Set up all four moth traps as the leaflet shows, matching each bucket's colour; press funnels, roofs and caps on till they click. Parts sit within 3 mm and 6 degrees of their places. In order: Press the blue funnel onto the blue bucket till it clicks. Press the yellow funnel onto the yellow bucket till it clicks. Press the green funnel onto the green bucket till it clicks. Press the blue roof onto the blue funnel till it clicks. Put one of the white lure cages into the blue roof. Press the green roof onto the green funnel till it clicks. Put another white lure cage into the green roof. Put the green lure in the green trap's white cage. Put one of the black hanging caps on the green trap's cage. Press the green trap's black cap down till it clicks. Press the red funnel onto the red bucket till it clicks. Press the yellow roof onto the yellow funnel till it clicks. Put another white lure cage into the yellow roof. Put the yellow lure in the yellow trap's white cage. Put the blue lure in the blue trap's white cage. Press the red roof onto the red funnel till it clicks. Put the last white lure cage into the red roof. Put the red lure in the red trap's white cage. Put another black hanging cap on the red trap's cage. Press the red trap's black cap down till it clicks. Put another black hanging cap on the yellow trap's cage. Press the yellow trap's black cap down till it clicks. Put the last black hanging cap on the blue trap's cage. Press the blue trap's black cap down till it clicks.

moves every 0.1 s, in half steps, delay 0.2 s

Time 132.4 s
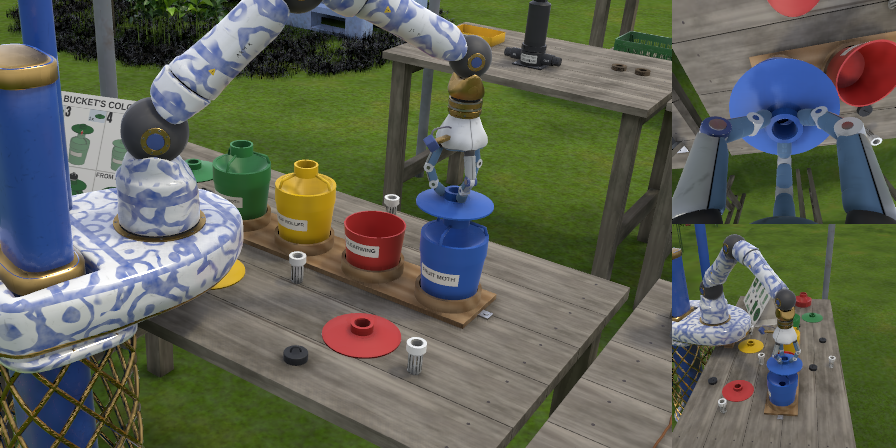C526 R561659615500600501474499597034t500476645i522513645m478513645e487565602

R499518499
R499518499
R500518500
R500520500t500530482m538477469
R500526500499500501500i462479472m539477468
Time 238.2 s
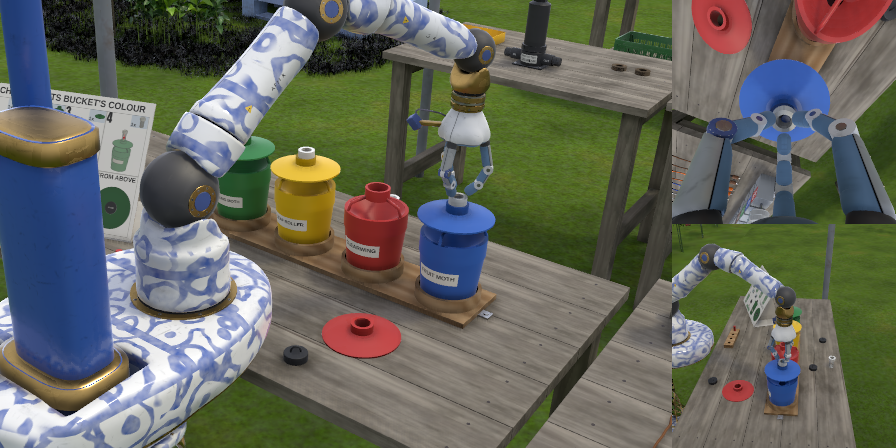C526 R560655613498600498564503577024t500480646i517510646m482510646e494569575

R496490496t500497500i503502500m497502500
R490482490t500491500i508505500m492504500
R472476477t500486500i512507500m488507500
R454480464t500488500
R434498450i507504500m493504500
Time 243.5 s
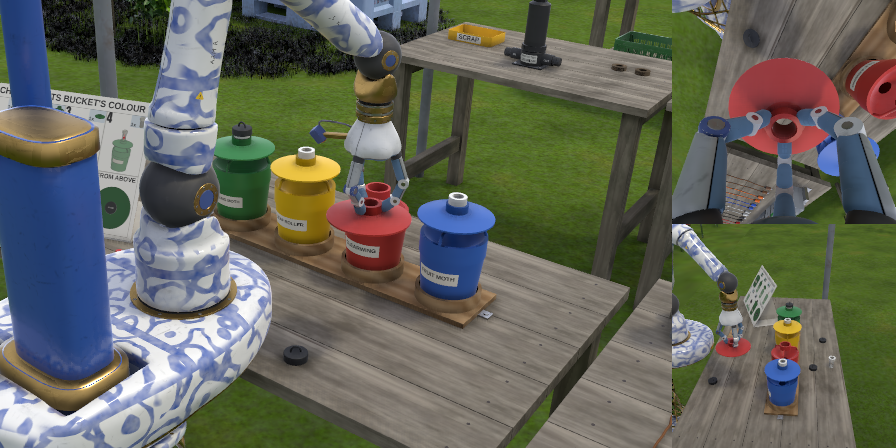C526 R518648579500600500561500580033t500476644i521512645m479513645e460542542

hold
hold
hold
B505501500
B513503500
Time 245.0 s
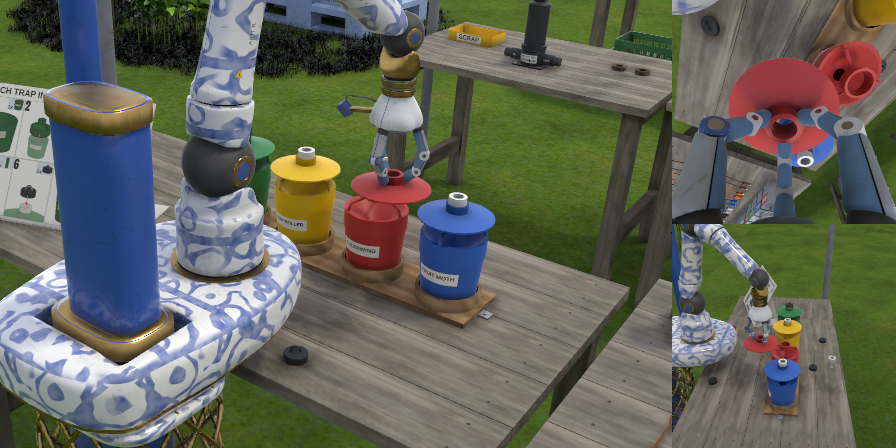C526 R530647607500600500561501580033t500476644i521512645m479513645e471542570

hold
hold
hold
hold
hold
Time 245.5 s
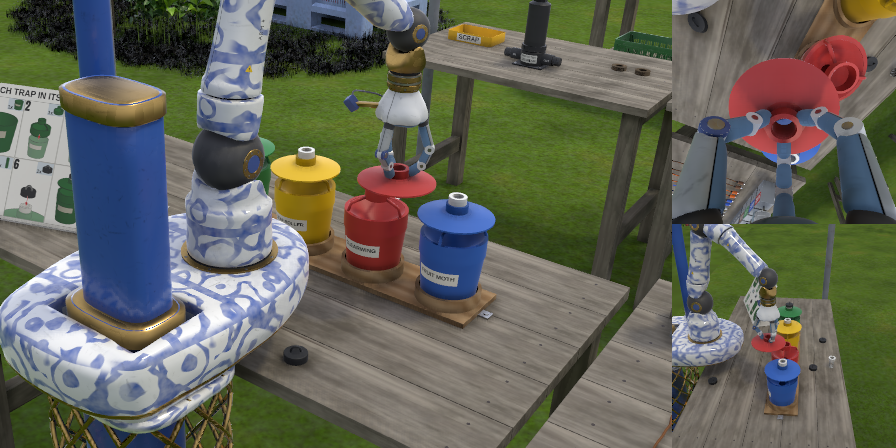C526 R532647613500600500561501579033t500476645i521513645m478513645e473542576

R500506500
R501514501
R501526504500498500500
R500534506
R499530504500498500500
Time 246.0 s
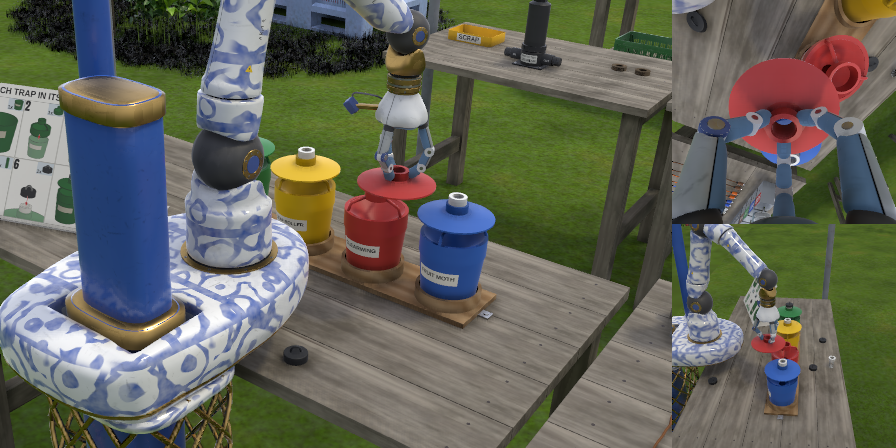C526 R532648613500600500561500579033t500476645i521513645m478513645e474542577

R500520503500498500500
hold
R500502500
hold
hold
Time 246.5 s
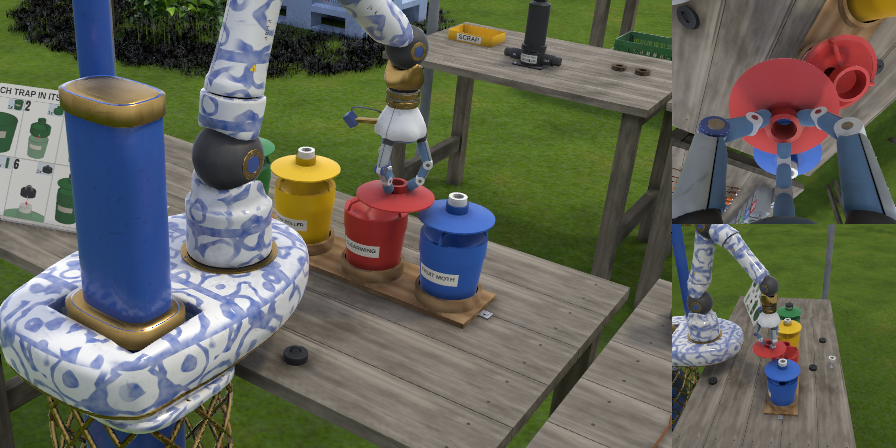C526 R532655614499600500559501581033t500476645i521513645m478513645e477543580

hold
Ri462477468m539477467
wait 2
R498500510
R494500523
R488502545
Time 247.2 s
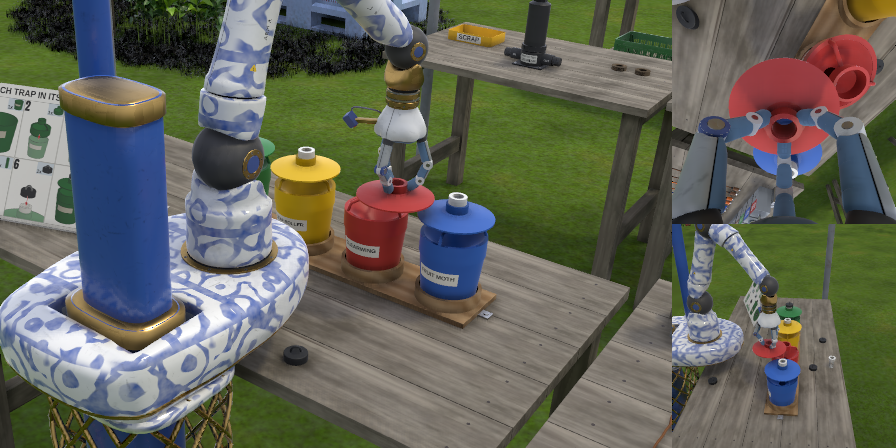C526 R532655614500600500559501580033t500476645i521512645m478513645e477543580

R482504565
R477508582
R475512586
R481518569
R488524548
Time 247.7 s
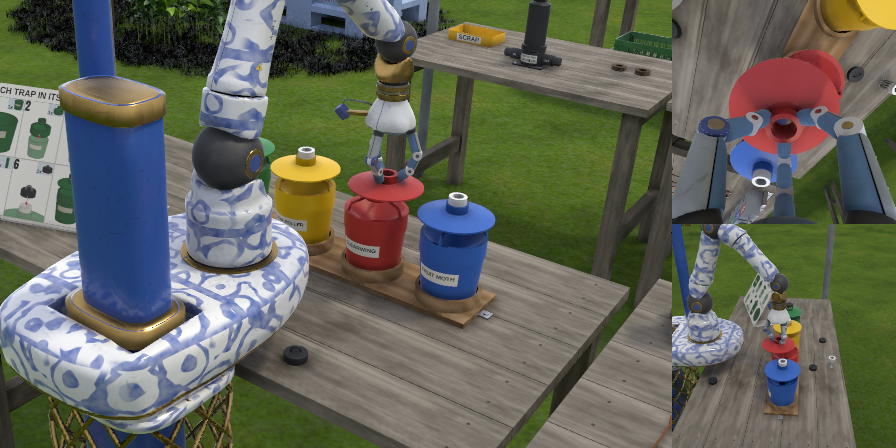C526 R528656629499600499559501580033t500476645i521512645m478513645e478545586

R493522524
R499518507
R499516499
R500518500
R500518500
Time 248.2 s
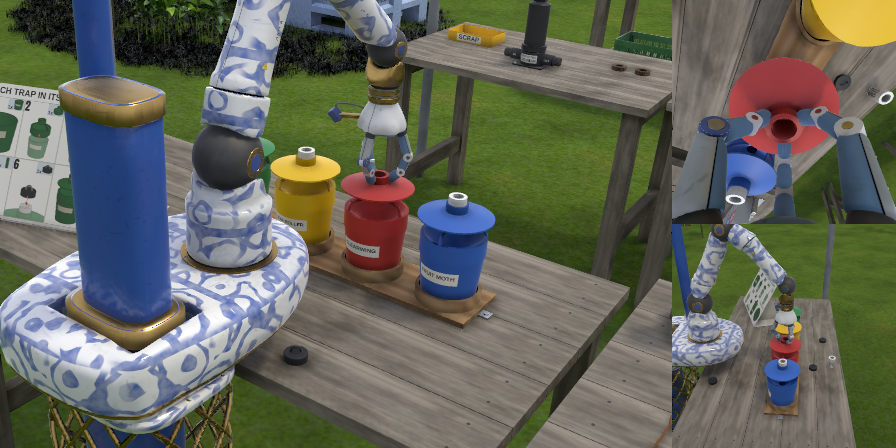C526 R526662638499600499559501580033t500476645i521512645m478513645e480548594

R500518500
R499522499
R499526499t500532481m538477470
R499530499
R500532500
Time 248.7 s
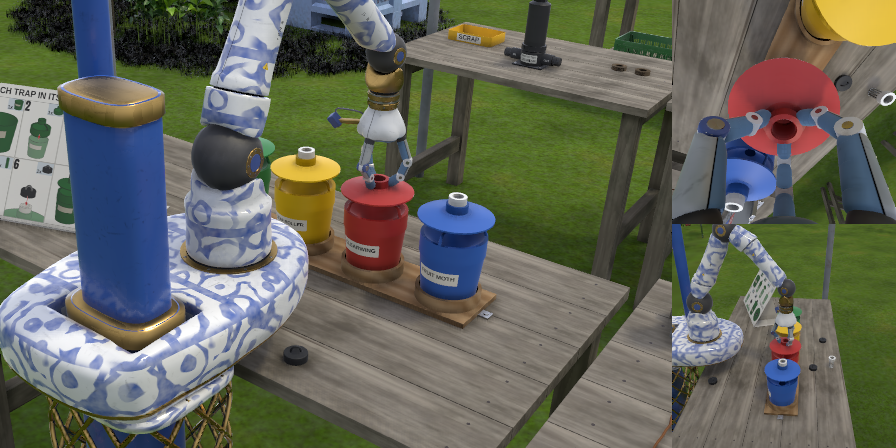C526 R525664638500600500559500580033t500475644i521512644m479513644e481548595

R500532500
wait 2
R500522500t500517493i478487489m522487489
R500512500t500500501i499500501m501500501
R499506499t500499500i500500501m500500501
R499502499t500499500i500501500m499500500
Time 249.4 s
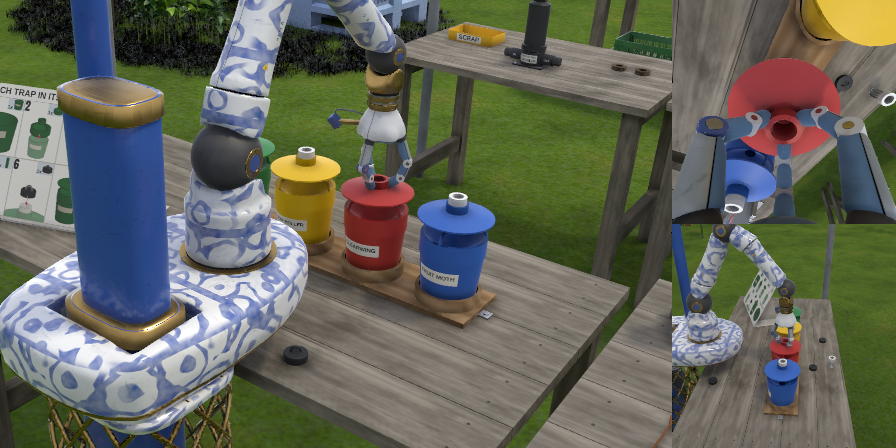C526 R525664638500600500559500580034t500475644i521512644m478513644e481549596

Rt500499499i501501499m499500499
Rt500498500i501501500m499501500
Rt500494501i506503501m495503501
R501500499t500492502i508505502m493504502
R500492500t500494502i510506503m491505503
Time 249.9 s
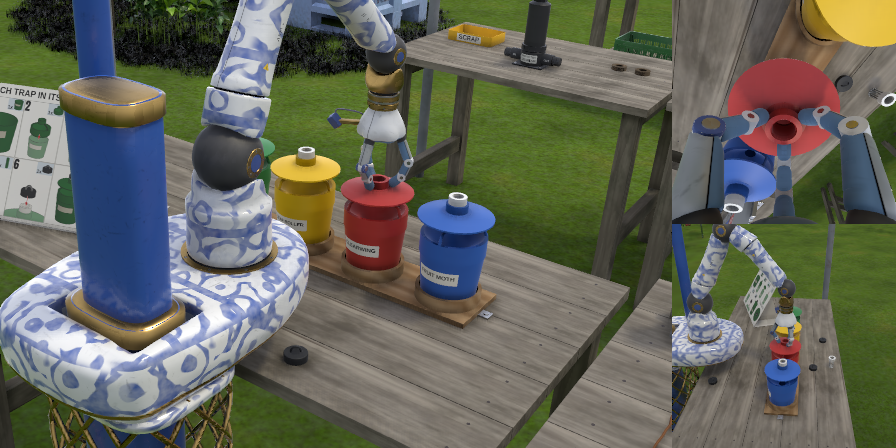C526 R525664638499600500559501580040t500472644i523514644m476514644e481549595

R500480500i509505502m491505502
R501460501i503502501m494503501
R503444506i499499500m499500500
R505446523m502499500
R508458543t500502500
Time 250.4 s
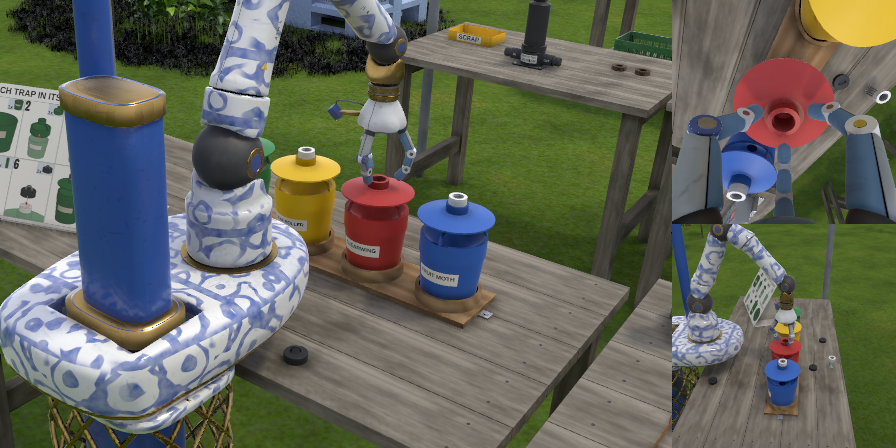C526 R526658638499600500559501580059t500465646i533519647m466520647e480547593

R514478568500498500500t500503500i496497500m505497500
R519494588t500501500i499499500m501499500
R520514598t500510497i486492496m513492496
R522530599t500501500i498499500m502499500
R520546595501498499500t500509498i488494496m512493496
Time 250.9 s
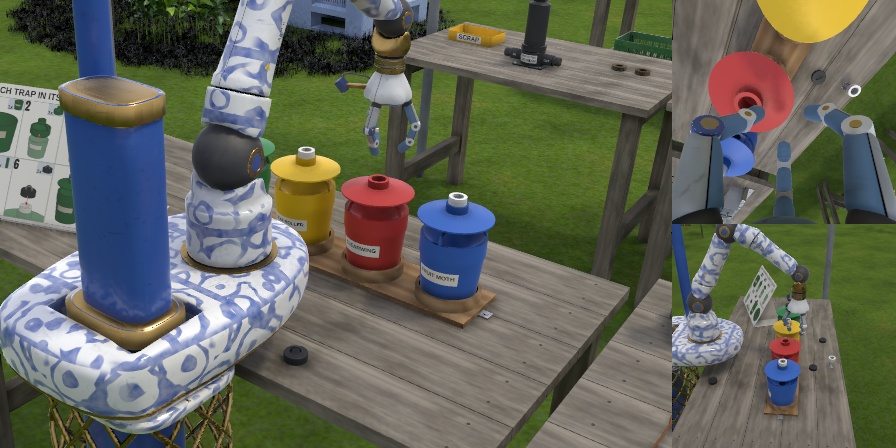C526 R529651654499600499559501581052t500467646i530517647m470517647e481550598

R518558589t500496502i504503502m496502502
R516568585501498499500
R518574578
R516578577t500498500
R516578574m499501500
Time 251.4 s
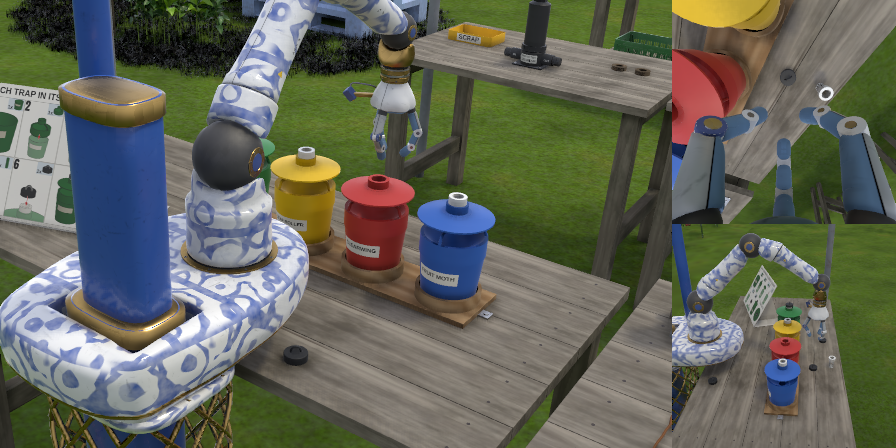C526 R533665678499600499558502582045t500469647i526515647m474515646e489565618

R515578572503498500500
R514578568
R512572552503498497500
R508562537
R504544521
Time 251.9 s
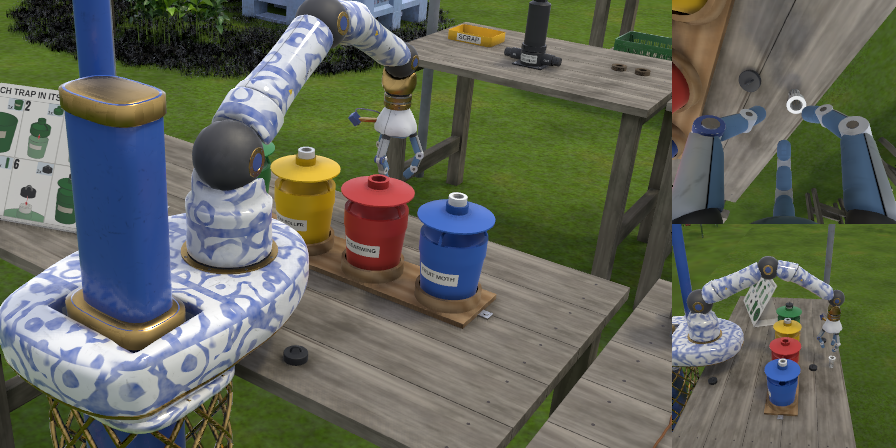C526 R537685696499600499557502582048t500468646i527516647m472516647e496588633

R501530510
R501514504
hold
R501500499
hold
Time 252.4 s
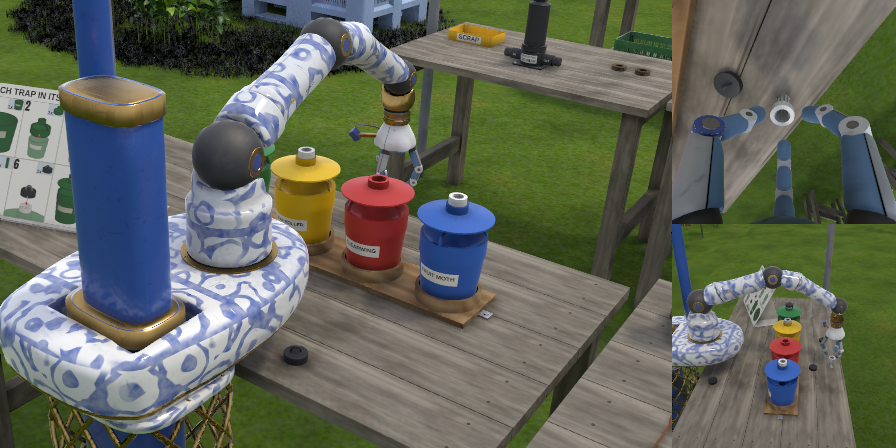C526 R538693701500600500557500582048t500468646i527516647m472516647e498599637

hold
hold
R500514497
R499530496t500502500i497498500m503498500
R499534496t500505500i495497500m505497500
R500530497
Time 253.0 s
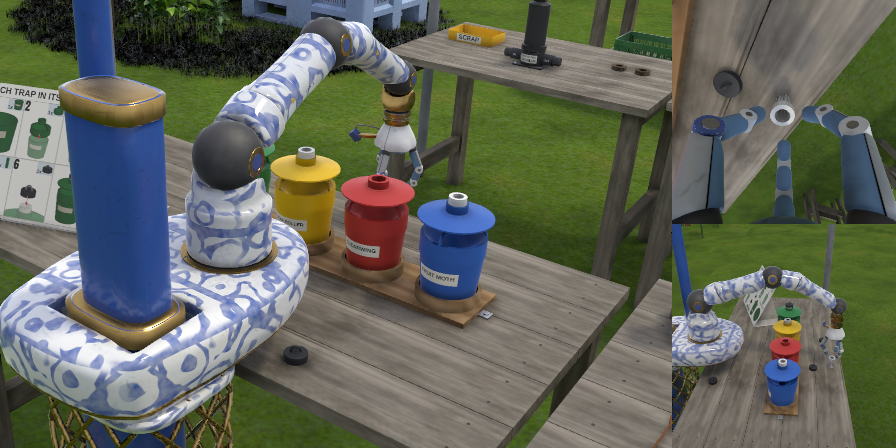C526 R538694700500600500557500582048t500468646i527516647m472516647e498599637

R501520499t500505500i495497500m505497500
R500512500t500505500i496497500m505497500
R500506500t500502500i499499499m501499499
Rt500507498i490494496m509495496
Rt500514494i480489490m519489490
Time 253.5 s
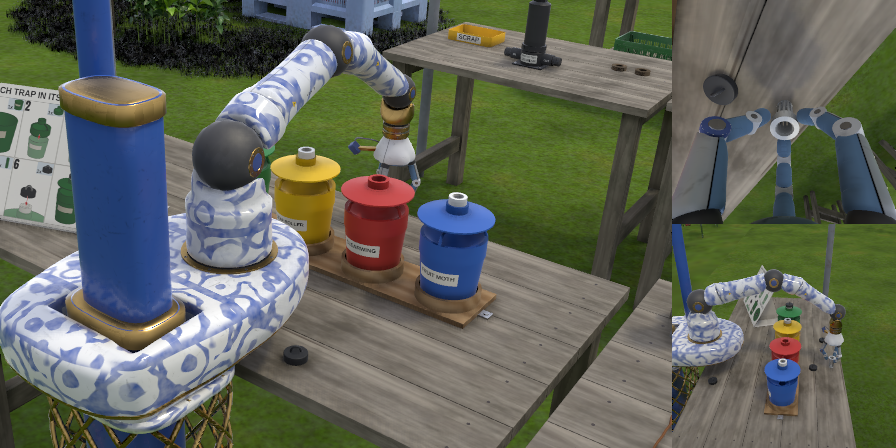C526 R538701700500600500557500582034t500475646i521512647m478512647e499602638

R499498499t500522489i472484483m527484483
R499490496t500523488i471484481m529484482
R499478493t500522489i473485482m527485483
R497460483t500521489i474485483m526486484
R495442472t500520490i474486484m525486485
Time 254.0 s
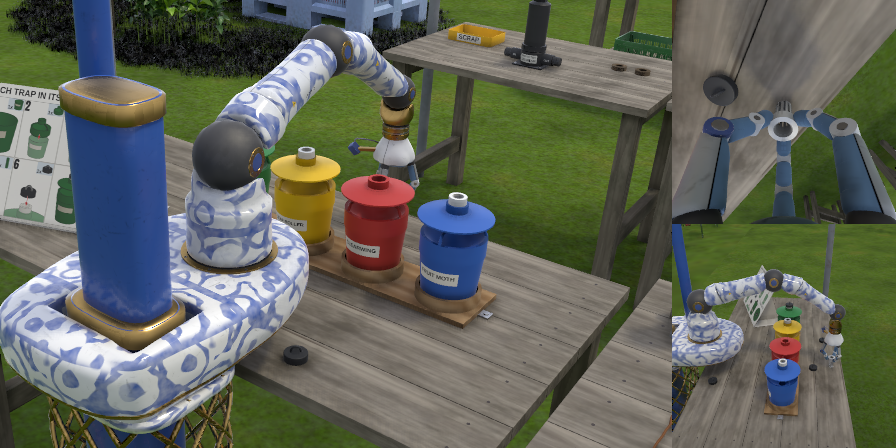C526 R538701699500600500557500582027t500478645i518510646m482510645e499601638

R490428456500502500500i475486484m524486485
R488418442m524485485
R486414432499502501500e474408453
R487412429
R487414429
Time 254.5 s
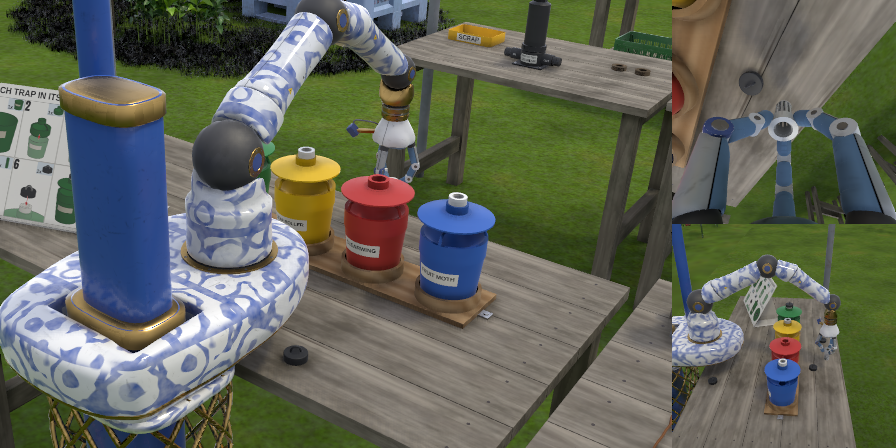C526 R536686691500600501557499582027t500478645i518510646m482511645e495584631

R487414429
R487414429499502501500
R485416428
R485420422
R484428418496502501500
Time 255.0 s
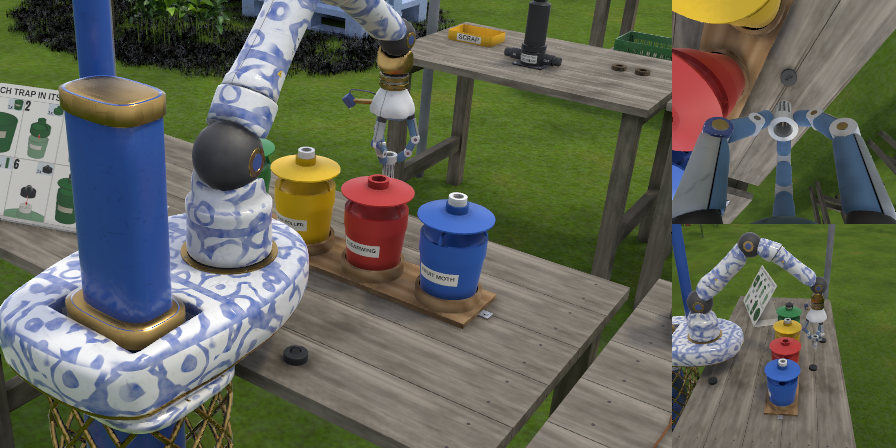C526 R532663672500600501558499582027t500478645i518510646m482510645e488562615

R482440411
R481454406499504501500
R484472412
R485486425
R489498449
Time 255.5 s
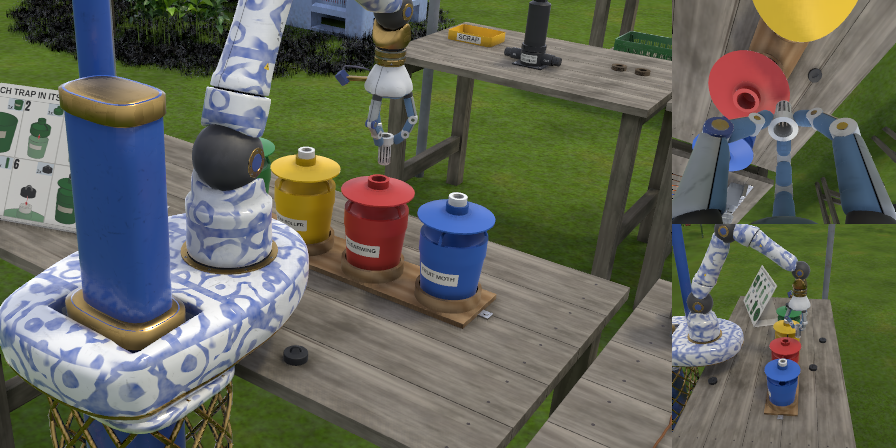C526 R528646650500600501559499581027t500478645i518510646m482510645e479548595

R495504469
R497504486
hold
hold
R500500500
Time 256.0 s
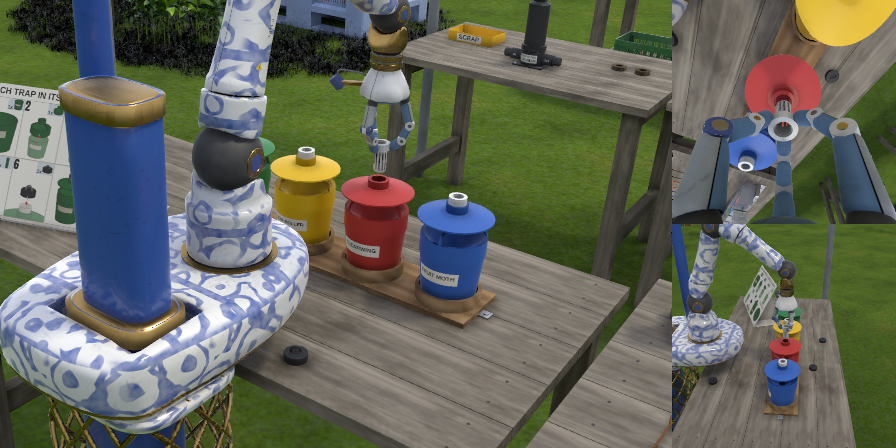C526 R526645638500600501560500580027t500478645i518510646m482510645e476545586

hold
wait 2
R501504499
R501510499
R501516499
R500518500
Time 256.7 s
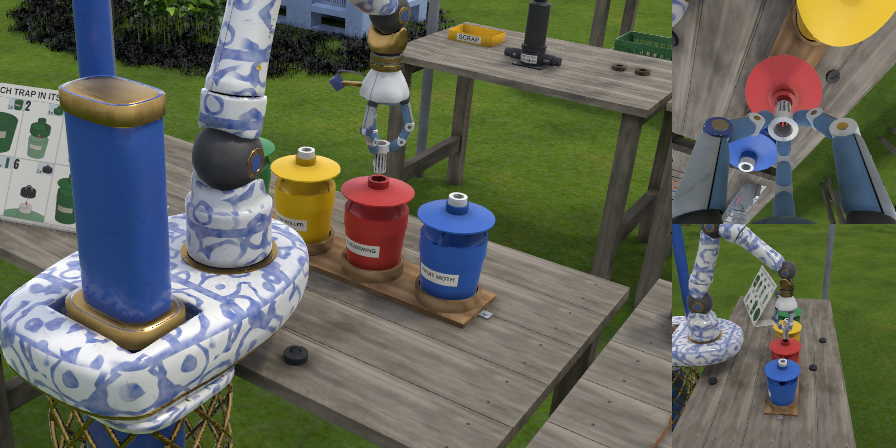C526 R526646638500600500560500580027t500478645i518510646m482510645e476545586

R500522500
R500524500
R500528500
R499532499
R499534499
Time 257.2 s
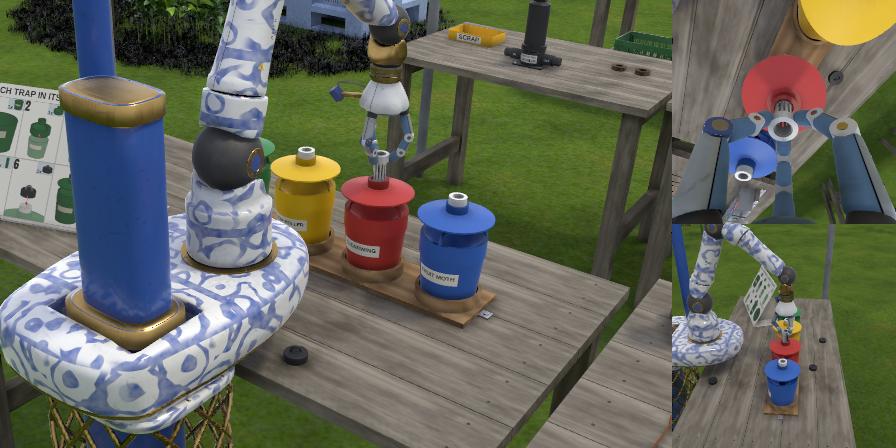C526 R526651638500600500560500580027t500478645i518510646m482510645e477545588

R500530500t500515494i480489489m519488490
R500522500t500505498i493496497m507496497
R500514500t500499500i501500500m500501500
R500508500t500499500i501501500m499501500
Rt500499500i501501500m499501500
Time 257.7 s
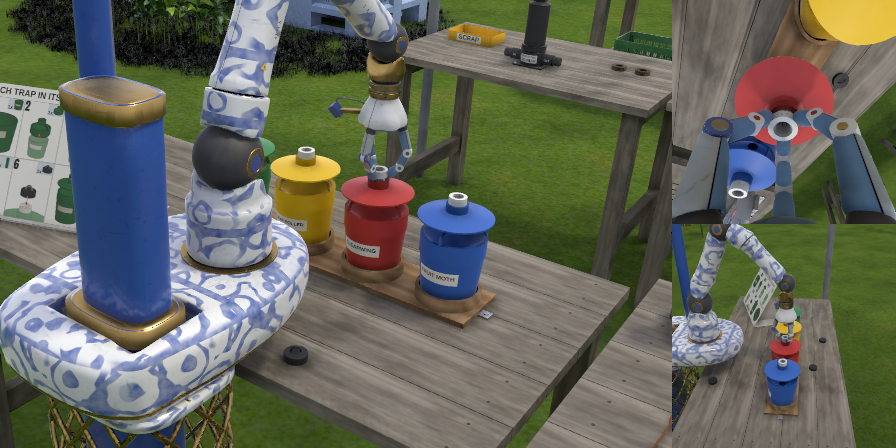C526 R526659638500600500560500580028t500477646i519510646m481511646e479547592

Rt500498500i501501500m498501500
Rt500494500i506503500m495503500
Rt500493500i507504500m494503500
Rt500495500
Rm497502500
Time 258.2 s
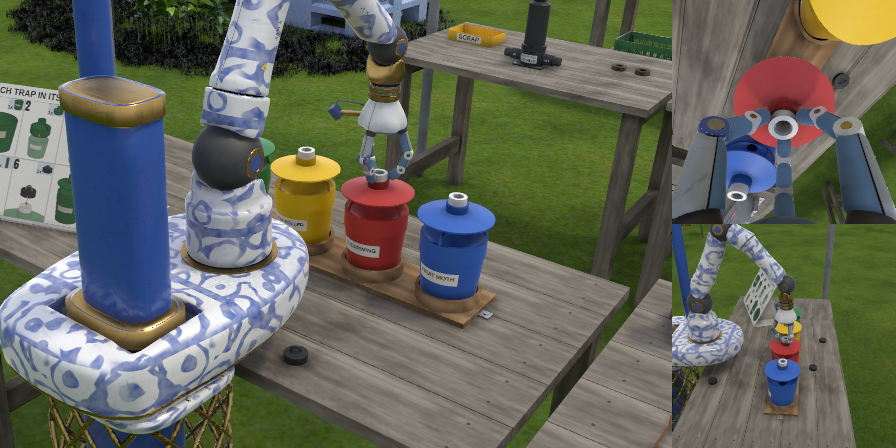C526 R526660638500600500560500580038t500472646i523513646m477513646e480547593

R500496500
R500488500
R499478499i500501500
R493462501
R480450505m499500500
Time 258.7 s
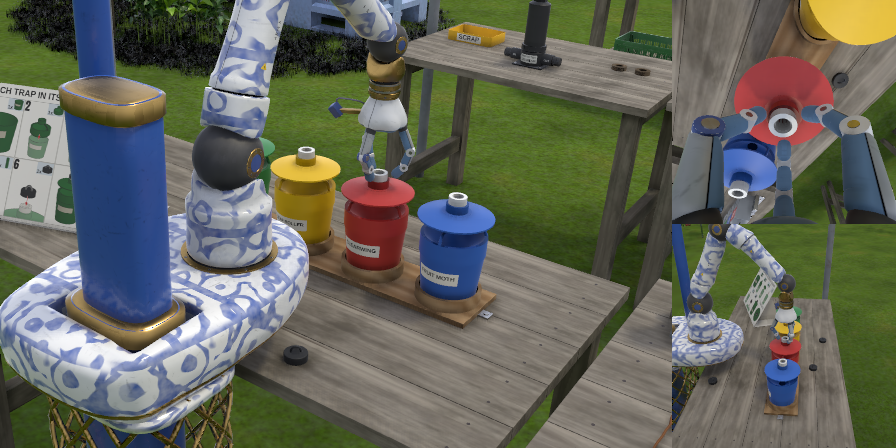C526 R526658638500600500560500580047t500469646i528515646m473516646e479547592

R456458512
R431474521t500501501i498499501m501499501
R409490525t500507500i493496500m507496500
R397500526499502501500t500503500i499499500m502499500
R388506526t500510497i487492495m513492495
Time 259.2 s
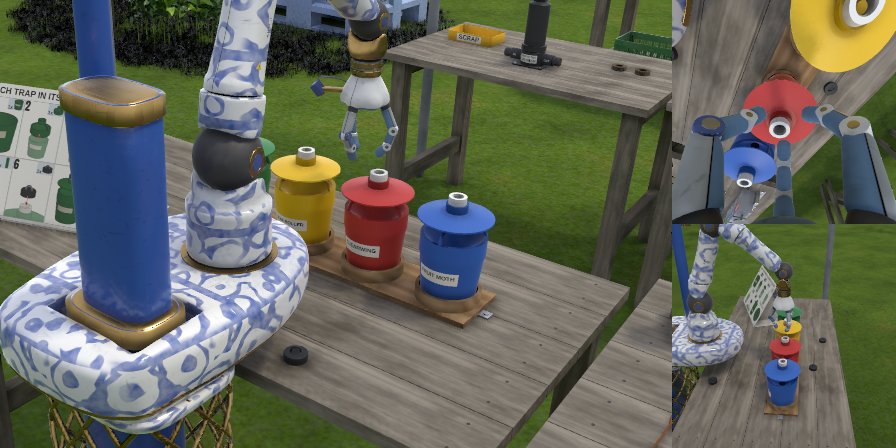C526 R515649641500600500560500580046t500469646i527516647m473515647e473544586

R387510524t500501500i498499500m501499500
R388516520501500501500t500503501i497498501m502499501
R390522516t500501502i500500502m500500502
R392528510501502501500t500501500i498499500m502499500
R392532508t500517492i478488488m521488488
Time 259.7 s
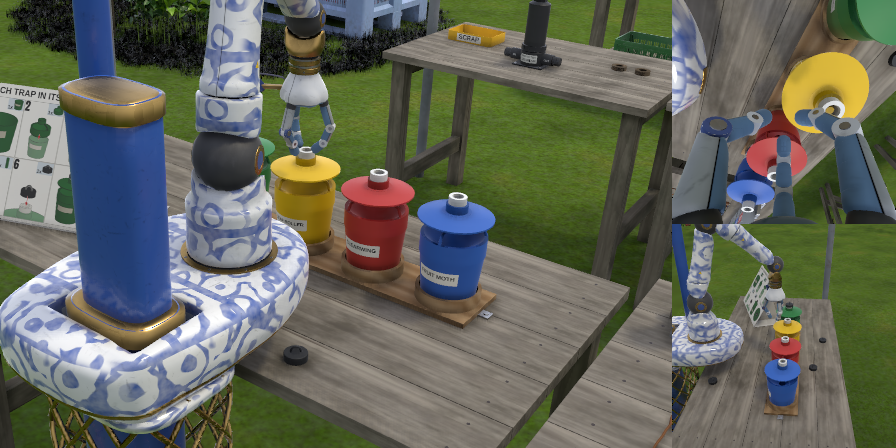C526 R485652646500600500561500579031t500476646i520512646m479512646e467543582

R394538500t500501500i499500500m501500500
R394544495t500507498i491495496m508495497
R398546491t500492504i511506505m490506506
R398548485
R398550479t500495502
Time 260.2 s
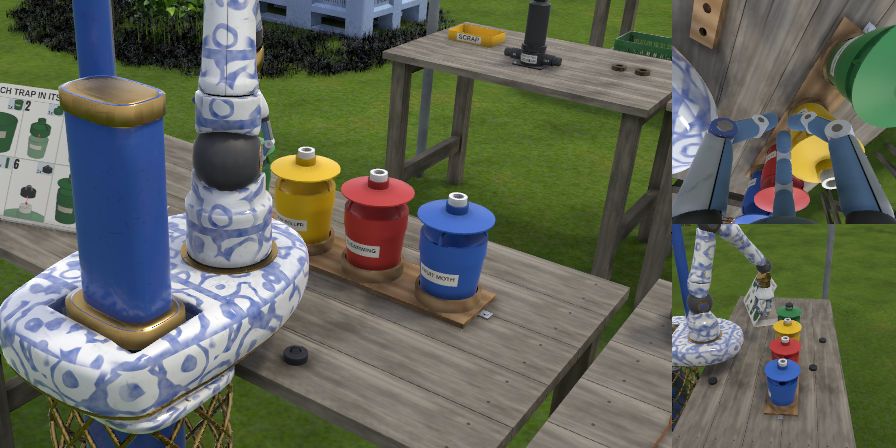C526 R457661647501600500561500579011t500484644i510506643m489506643e462543586

R401550476500502503500m497502501
R401548474
R403548469
R404548465501500501500
R404548462
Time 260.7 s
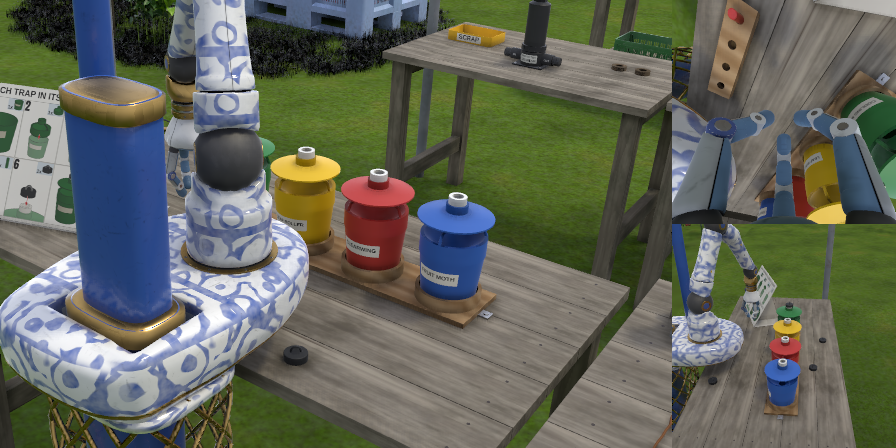C526 R431674640500600499562500578027t500479646i518511646m482511647e454547595

R406548461e431526521
R408548461e426528516
R423546467e432530514
R441544471
R463534483
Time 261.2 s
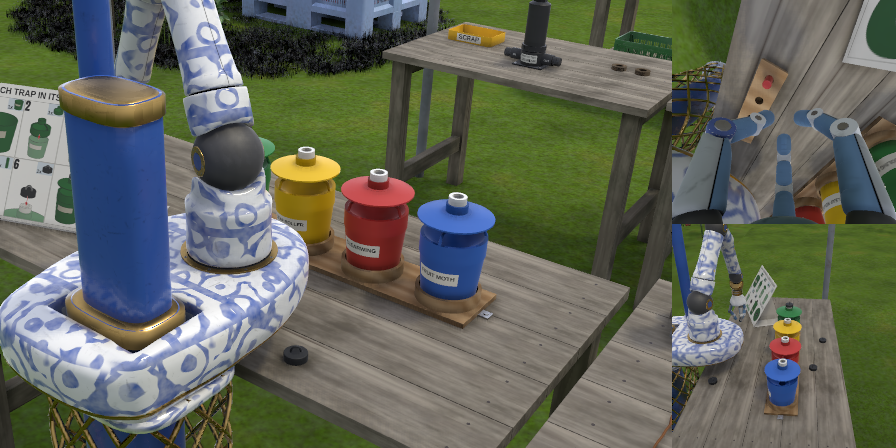C526 R407687630501600500562500578027t500479646i519511646m481511647e437553602

R480524491
R493512496
hold
hold
hold
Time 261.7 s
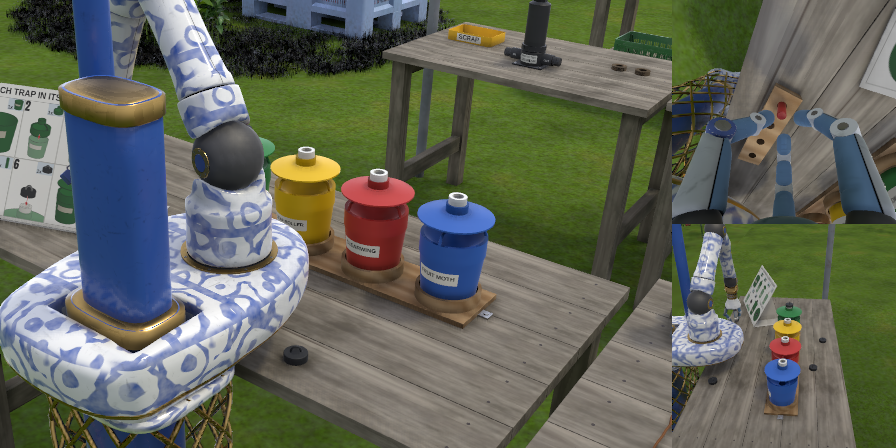C526 R399694627500600500562500578027t500479646i519511646m481511647e427558604

hold
R501516499
R501532496t500503500i499499500m502499500
R499538496t500505500i494496500m504498500
R500532497i497498500
R501522499t500505500i496498500m504497500
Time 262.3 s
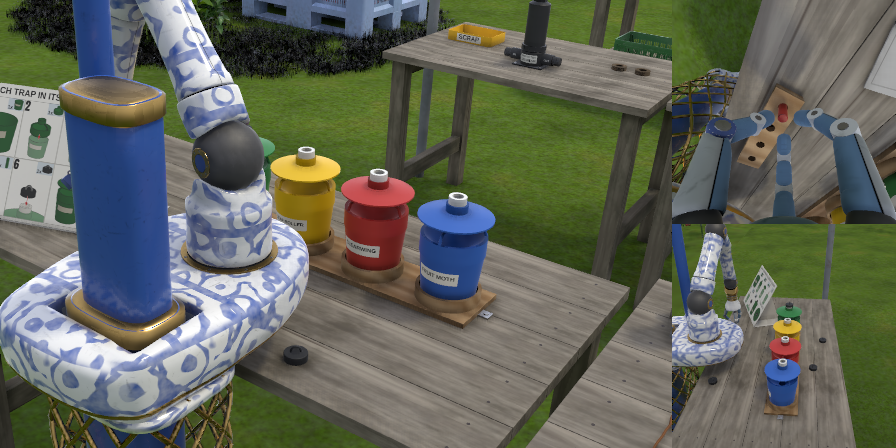C526 R400698626500600500562500578026t500479646i519511646m482511647e425560606

R500512500t500505500i496498500m504497500
Rm504498500
Rt500502499i498499499m503498498
Rt500509495i488493493m513493492
Rt500516491i480488486m521488486
